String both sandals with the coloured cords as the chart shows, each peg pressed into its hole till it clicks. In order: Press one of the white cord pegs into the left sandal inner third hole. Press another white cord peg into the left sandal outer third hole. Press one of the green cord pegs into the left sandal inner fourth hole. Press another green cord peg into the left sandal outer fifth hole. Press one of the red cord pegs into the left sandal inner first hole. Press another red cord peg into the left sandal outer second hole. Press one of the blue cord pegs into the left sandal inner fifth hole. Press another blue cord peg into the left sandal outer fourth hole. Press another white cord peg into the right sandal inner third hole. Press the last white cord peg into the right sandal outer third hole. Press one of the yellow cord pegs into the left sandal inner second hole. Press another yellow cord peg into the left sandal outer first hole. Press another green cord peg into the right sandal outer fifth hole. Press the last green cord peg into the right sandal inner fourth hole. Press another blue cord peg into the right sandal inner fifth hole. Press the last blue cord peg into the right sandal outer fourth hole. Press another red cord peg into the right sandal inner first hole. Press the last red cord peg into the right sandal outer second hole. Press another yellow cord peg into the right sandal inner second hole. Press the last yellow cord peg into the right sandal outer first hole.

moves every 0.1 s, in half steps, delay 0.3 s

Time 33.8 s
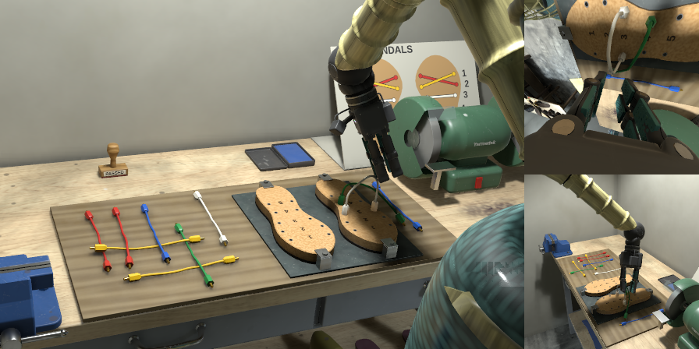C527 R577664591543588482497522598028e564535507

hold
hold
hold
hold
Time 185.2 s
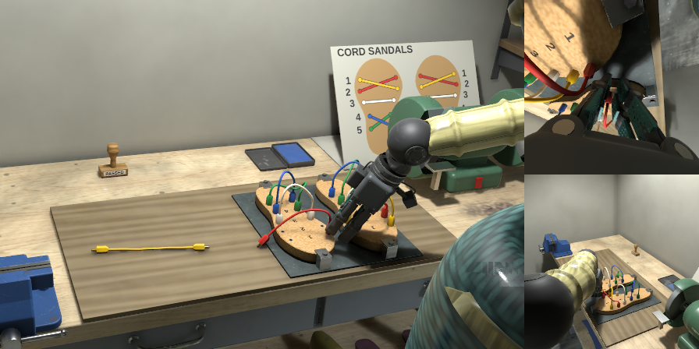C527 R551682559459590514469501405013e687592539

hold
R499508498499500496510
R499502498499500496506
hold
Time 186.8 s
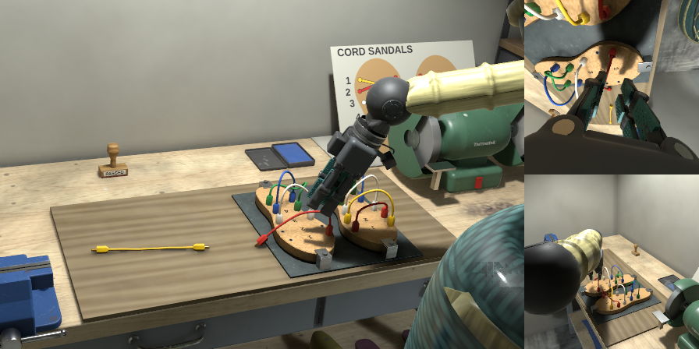C527 R536665558459591501496499400029e678583541

R449516499501486502500
R477508498500494503500
R494504500
hold
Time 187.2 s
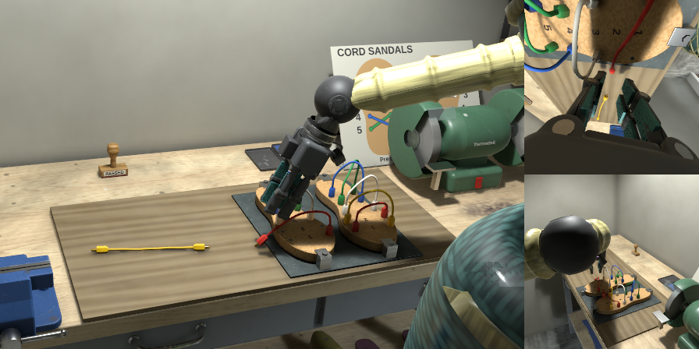C527 R517669558461592492517499401030e654579549

R500500500
hold
hold
hold
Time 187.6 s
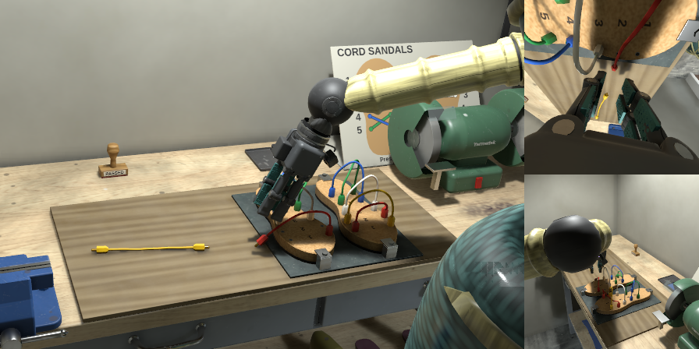C527 R515670558461592491519499402030e651580550

hold
R493512498502496493497
R486526496504492486500
R479542497504488480495
R478550496503488479500e425498512
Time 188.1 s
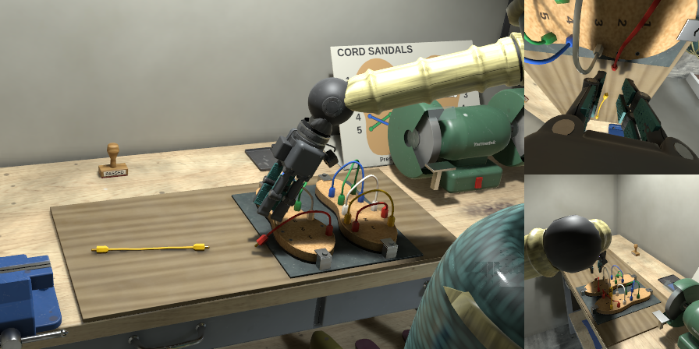C527 R515670558461591491519499402030e651580550

R486546496503492485500e443504510
R493538495502496490500e466506506
R497524497
R499516498
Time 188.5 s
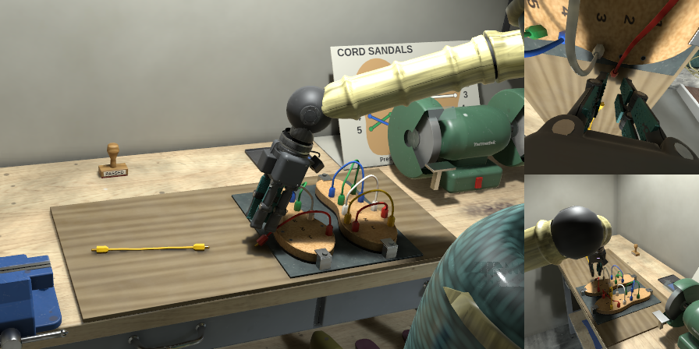C527 R512678558473596491526498403024e638578552

R499508498
hold
hold
R500500500500500500476
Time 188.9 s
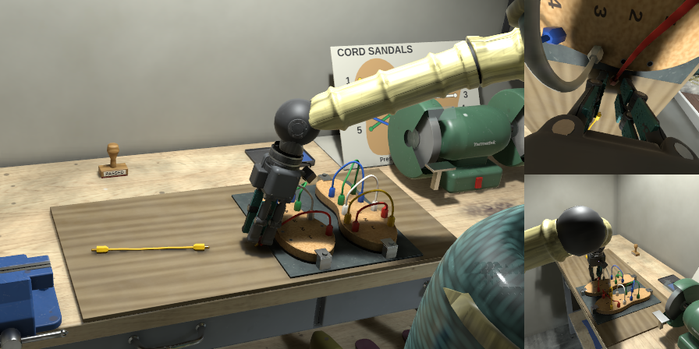C527 R511684557478597491528497404024e633580553

hold
hold
hold
hold
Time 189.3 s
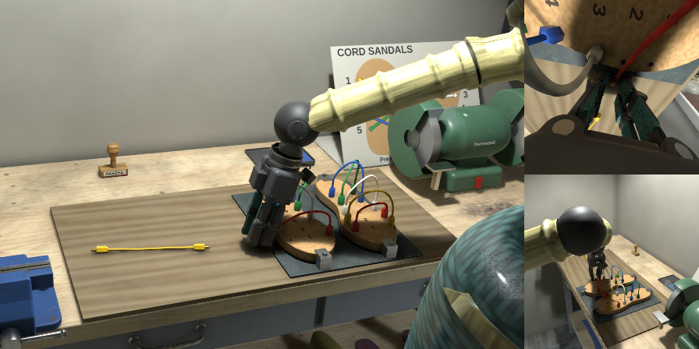C527 R511685557478597491528497404018e632580553

hold
R499490498502500496500
R499478498504500489500
R497466497509502477500
R495460497513504463500
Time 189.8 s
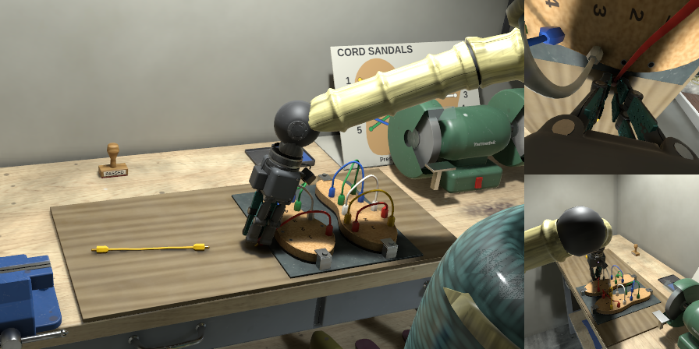C527 R511685557478597491528497404013e632580553

R496460498513504454500e397438473
R503466500515504450500e390446468
R514478504515504447500e389454466
R521488506515504447500e392468467
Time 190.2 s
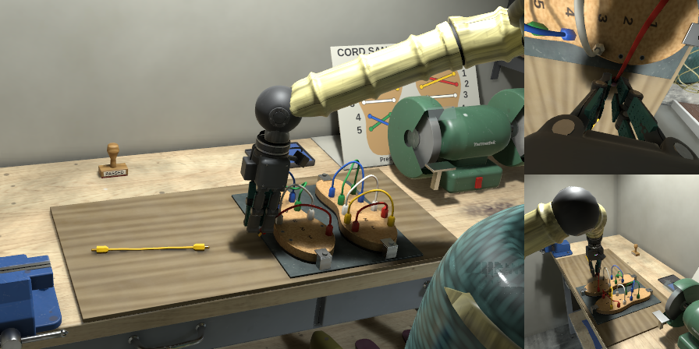C527 R511679557493600497526498403013e622571550

R522500507513504454500
R523510509511504461500
R522514507506502474500
R514516504502500487500
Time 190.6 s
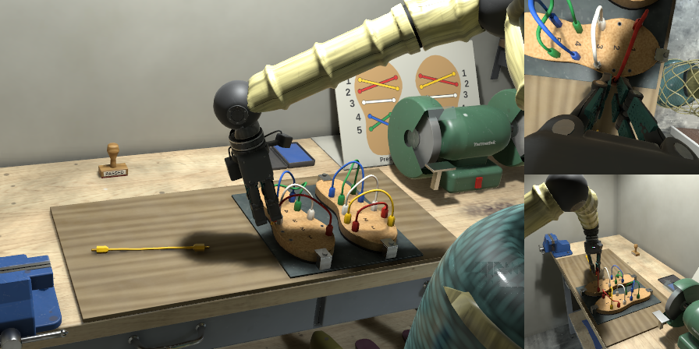C527 R514674558534594507522500403013e600561543

R506510500502500496500
hold
hold
hold
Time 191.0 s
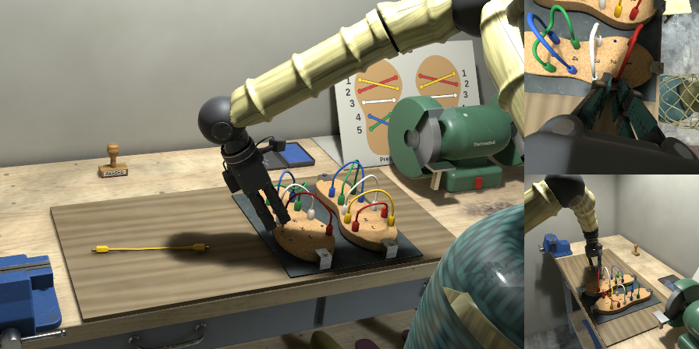C527 R518677560549587510521500402013e589561540

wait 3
R500504500
R503508500
R503510500
R500508500
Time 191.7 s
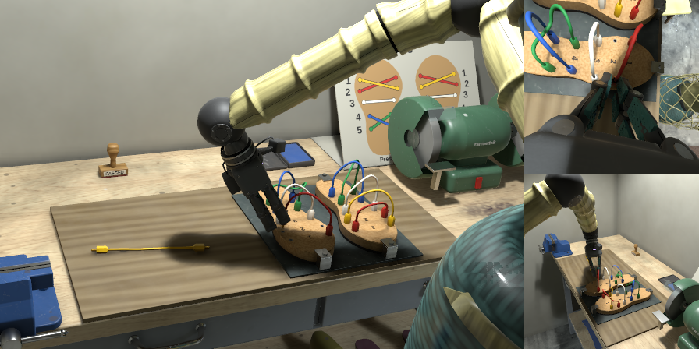C527 R517677559549587511521500402013e589561540

R500508500
R500508500
R500508500
R500510500e501510507
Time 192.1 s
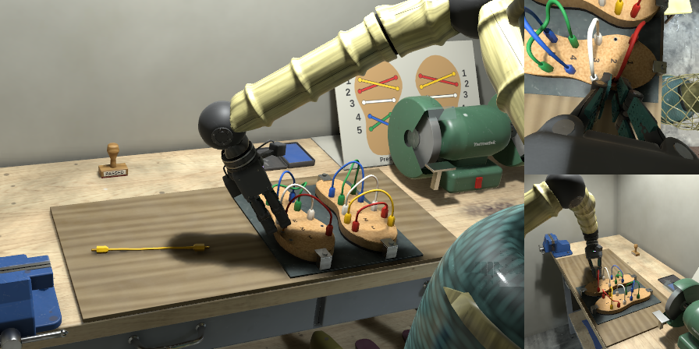C527 R518678560549587511521500402013e588562541

hold
hold
R500506500
hold
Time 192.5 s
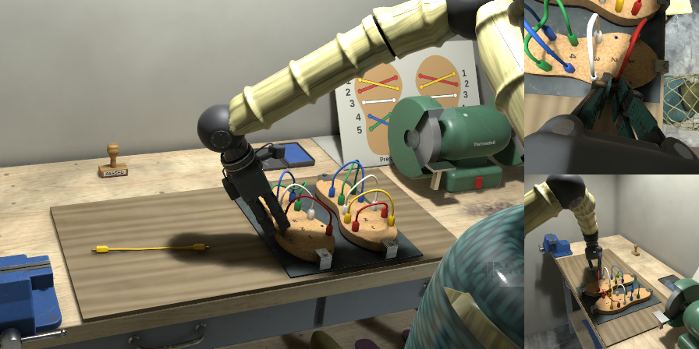C527 R518680560549586511521500402013e588563541

hold
R500512500
R500516500
R500518500
R500520500
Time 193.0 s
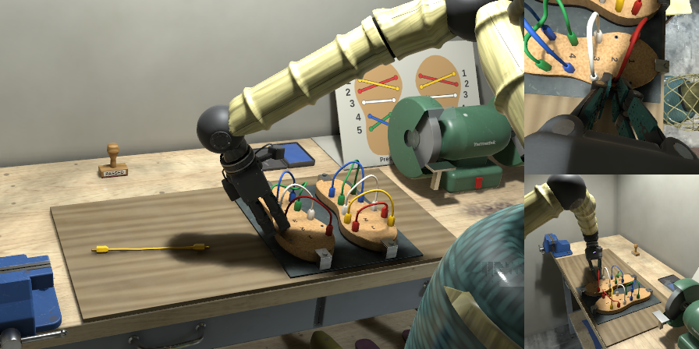C527 R518680560550586511521500402013e588563541

R500516500
hold
hold
hold
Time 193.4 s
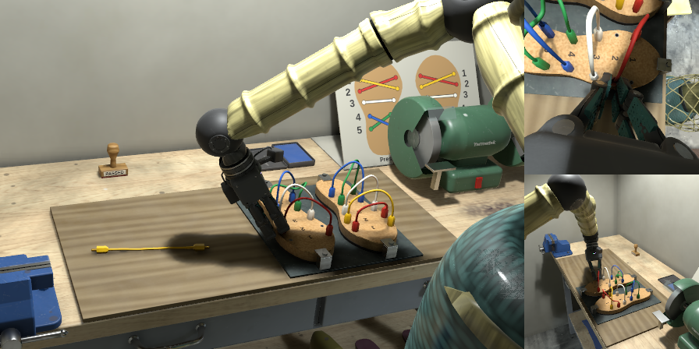C527 R518682560550586511521501402013e586564541

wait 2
R503506500498500504510
R503502500498500504506
R503498500
R499492498
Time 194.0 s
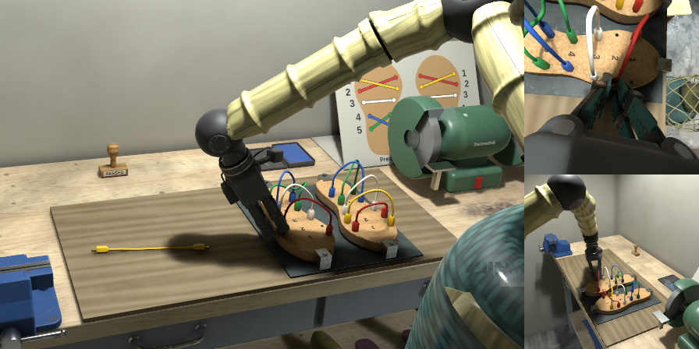C527 R517682559550586511521501402013e586564541

R496488498
R492478499502500499500
R485454497502502493500e485484486
R472432492502502487500e469480476
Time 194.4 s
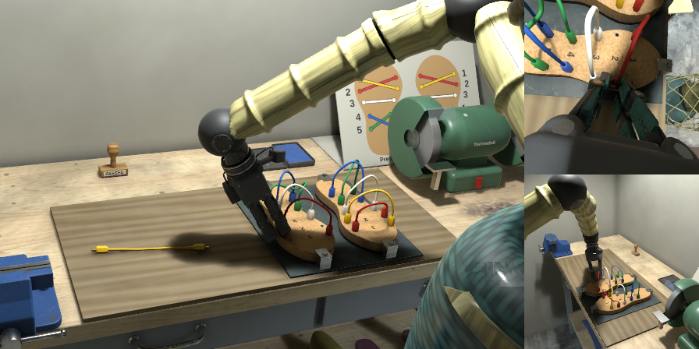C527 R518682560549587511521500402019e588563541

R453426488504504478503e432482464
R433432484505504469513e393496453
R412454481505504464500e366520446
R402480479507504462508e352548445
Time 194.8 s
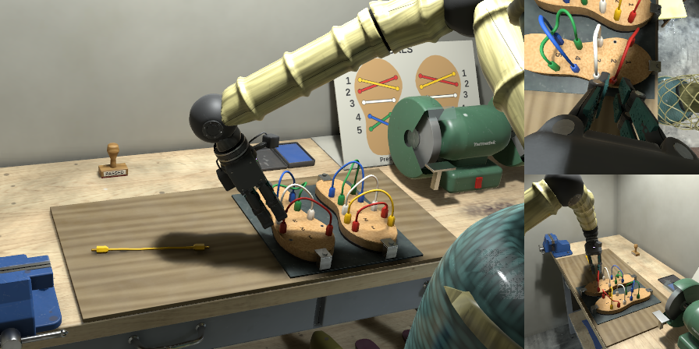C527 R514672559553584511520500402019e585560538

R401508477507504462500e349574445
R407532478507504465500e358594446
R428552481505504469500
R449562486503502473500e396590447
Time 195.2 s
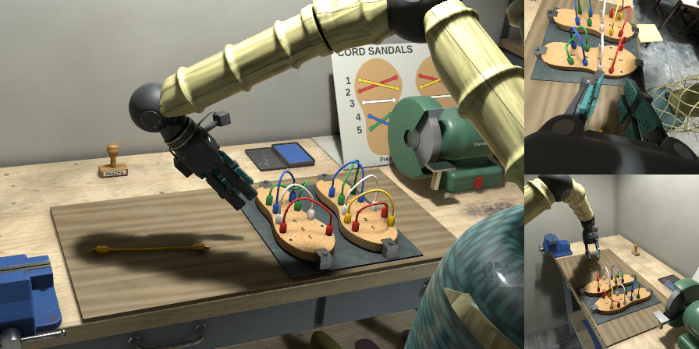C527 R497661556572568512517500401041e558564528

R464560492504500478500e407570435
R472548492504500483500e429552440
R483532493502500490500e453534458
R494516500
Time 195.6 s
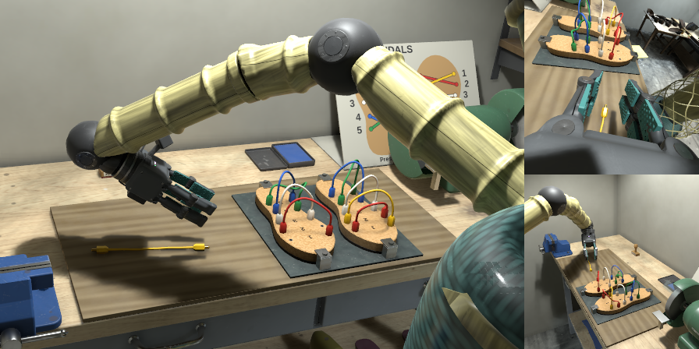C527 R481671552586549511513499401040e532584517

R500504500
hold
hold
hold
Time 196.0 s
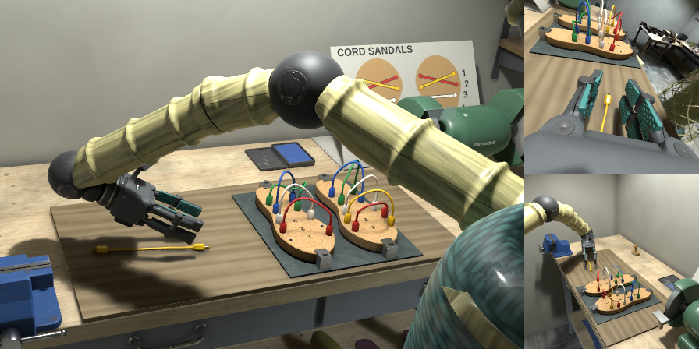C527 R477678551590542511512500401040e521592508

hold
hold
hold
R503510500500498500490
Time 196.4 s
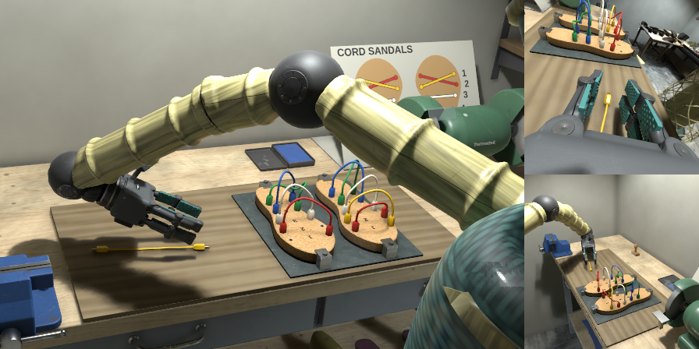C527 R477678551590542512513500401040e521592508

R508522501500496500485
R514530498
R517530498
R514524498
R510514499
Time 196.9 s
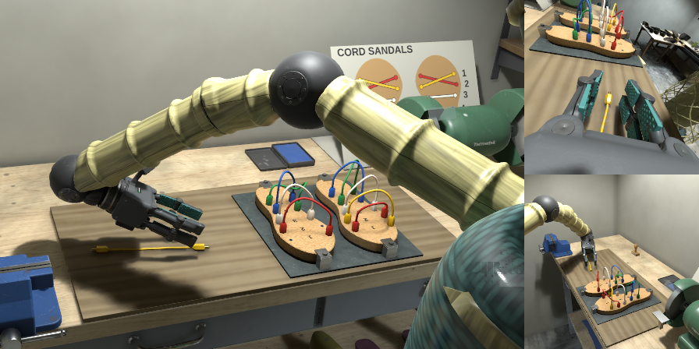C527 R478681551590542513514500401040e521592508

R504506499
hold
R502504499500498500475
hold
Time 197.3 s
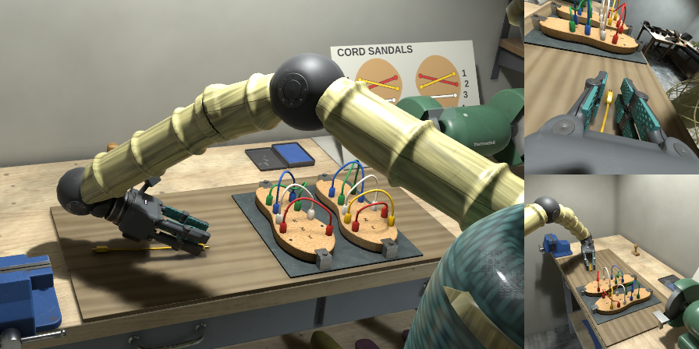C527 R481686551590542513515500401025e521593509

R501504502500500500500
R500502503
R501502502
hold
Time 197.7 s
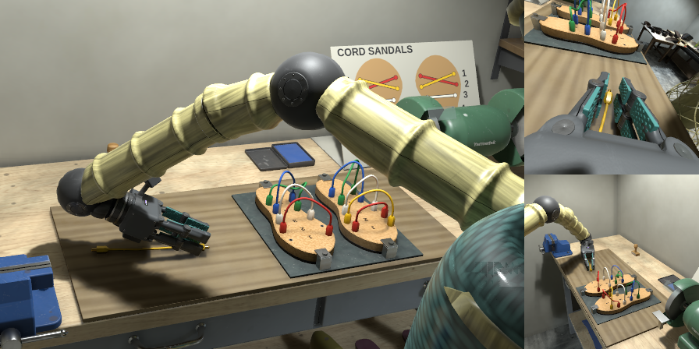C527 R481686550590542514515500401014e521593509

hold
R504490502
R508472501500500506500
R515438503497500515500e540422513
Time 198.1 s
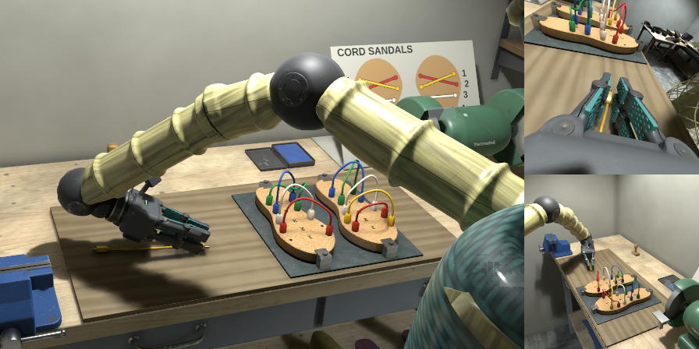C527 R481686551590542513515500401013e521593509

R524410506497498527500e568386521
R533396508494498539500e599362526
R540396510491498548500e626358529
R551400514489498549500e648366533
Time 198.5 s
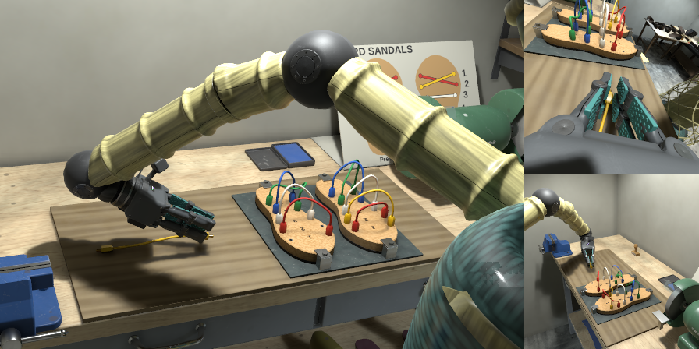C527 R483677551586549514516500401013e525584510

R565410517489498549500e665384537
R578432523490498546500e676408541
R586452526490498546500e672426531
R596472531490498546500e660422499
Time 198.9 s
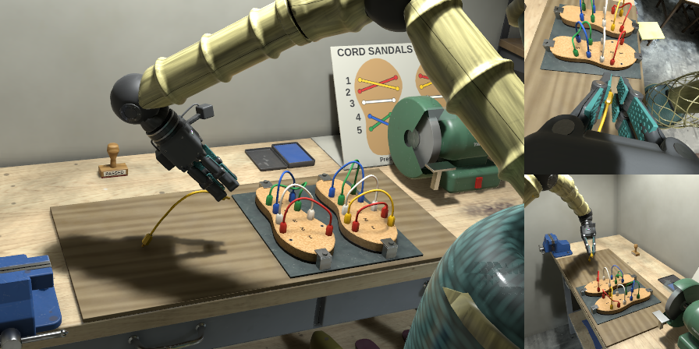C527 R493655554564575513519501402013e551554516

R603486533488496547500e647422474
R604500532488496547500e640436472
R600514533490496546500e637460484
R580536528490494543500e632496512
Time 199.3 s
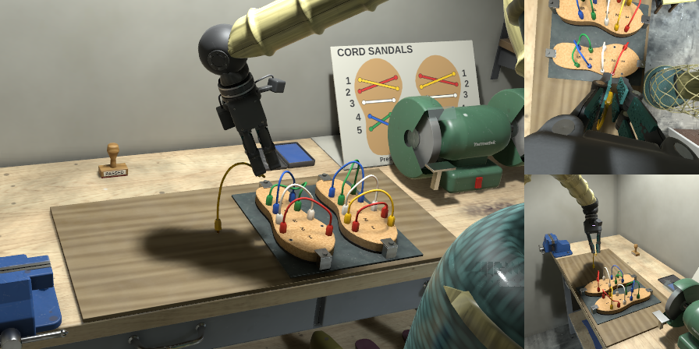C527 R513647560534594507521500402013e587536520

R557552520490492540500
R540560513490490538500
R536560511490488535500
R542558512491486532500
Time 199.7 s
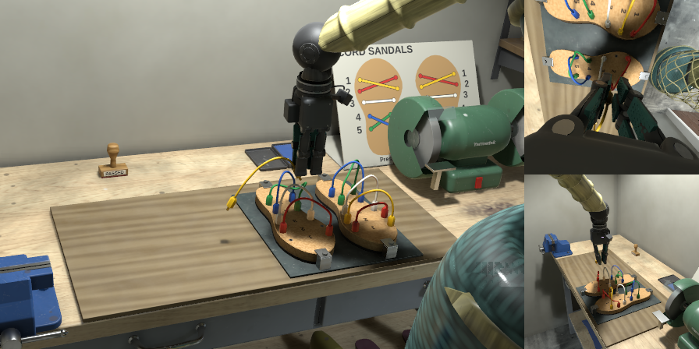C527 R531651565504600501524500403013e617527518

R546556513489486530500
R542554512489490528500
R535550510491492523500
R522540504495494515500
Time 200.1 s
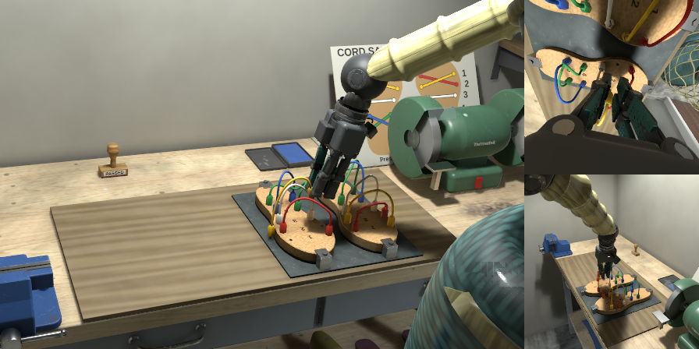C527 R540664568478597492533500406013e644542530

R510528502
R503514500498500501500
hold
hold
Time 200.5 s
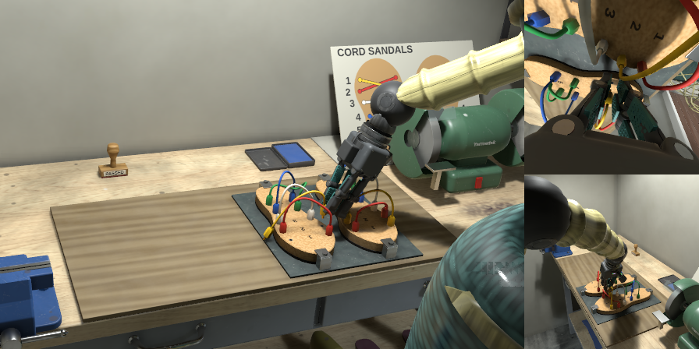C527 R548676570462591484539500408013e663561537

hold
hold
hold
hold
